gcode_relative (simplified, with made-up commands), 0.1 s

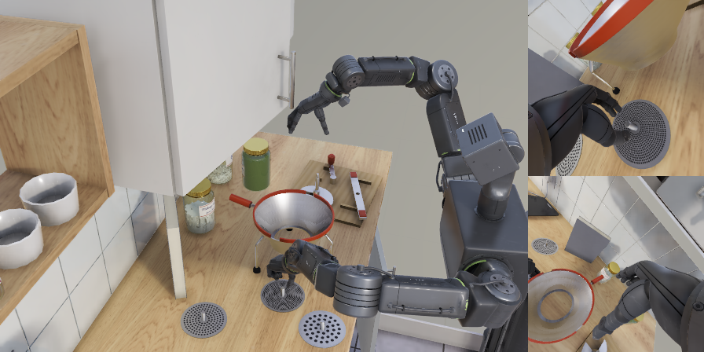R 502 -270 421, 0 0 -100, 100 0 0, 81, tips 13 -10 103, 18 89 104, 3 90 105, -11 90 102, -24 88 86. L 544 -38 64, 0 0 -100, -70 71 0, 32, tips 13 -17 104, 20 -62 105, 5 -61 105, -8 -34 56, -18 -33 50. Base. Camera 458 1158 1268, 10 -81 -58, -99 -12 0

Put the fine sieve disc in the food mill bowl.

T2 G91 G1 X0.2 Y0.1 Z-7.4 A0.0 B0.0 C0.0 S24.4
T2 M100 (thumb) 0.1 -1.8 0.0
T2 M100 (index) 0.0 1.9 0.0
T2 M100 (middle) 0.0 1.9 0.0
